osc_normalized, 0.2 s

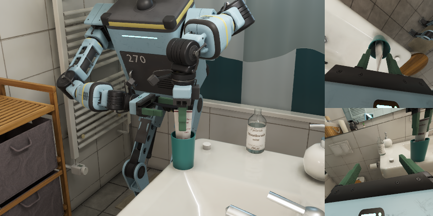R 418 259 98, -3 100 0, 100 3 0, 110. L 604 409 137, 0 0 -100, -94 -35 0, 45. Camera 1528 844 569, -82 -45 -35, -47 88 -2

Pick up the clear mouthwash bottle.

[0.000, 0.000, 0.000, 0.000, 0.000, 0.000, -1.00, 0.000, 0.000, 0.087, 0.000, 0.000, 0.000, 0.18]
